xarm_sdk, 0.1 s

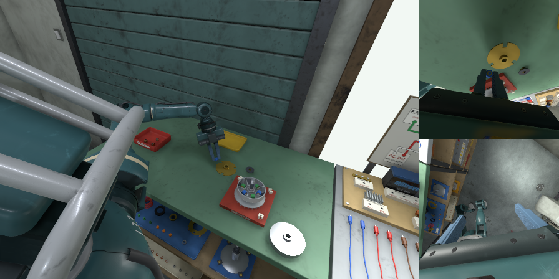R 384 -317 321, 0 0 -100, 0 -100 0, 110. L 368 480 75, 22 -36 -91, 98 10 20, 14. Base. Camera 202 -155 633, 17 80 -58, 98 -18 4
right.set_servo_cartesian([384.0, -317.5, 321.5, 180.0, 0.0, -0.1])
right.set_gripper_position(850)
left.set_servo_cartesian([368.1, 480.2, 75.4, 167.6, 21.7, 91.1])
left.set_gripper_position(110)
base.move(0.0, 0.0, 0.0)

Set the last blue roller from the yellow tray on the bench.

right.set_servo_cartesian([384.1, -317.5, 321.6, 180.0, 0.0, -0.1])
left.set_servo_cartesian([349.9, 448.1, 74.7, 169.5, 30.5, 96.4])
left.set_gripper_position(0)
base.move(-0.2, -0.1, 0.0)
